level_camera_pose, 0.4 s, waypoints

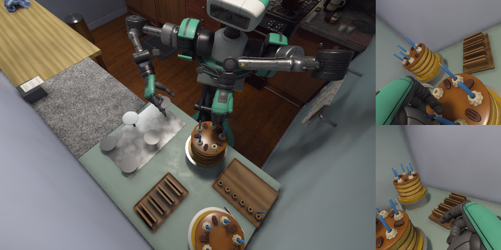R -79 610 458, 70 65 -29, -35 -3 -94, 60, tips 15 -5 124, 15 98 125, 6 44 74, -10 40 66, -22 39 60. L 124 611 380, 4 100 -6, 23 5 97, 8, tips 15 -30 124, 16 -64 125, 7 -44 68, -10 -41 60, -22 -40 54. Base. Camera 887, 1 87 50, 100 -1 0
R480652365570565471465497406060t500500500i500500500m500500500r500500500l500500500 L531653345504600494523505597008t500500500i500500500m500500500r500500500l500500500 B500500500

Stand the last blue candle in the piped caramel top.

Rm500500499r500500499 L534644343505600493527505596008m500501505r500501506l501500505
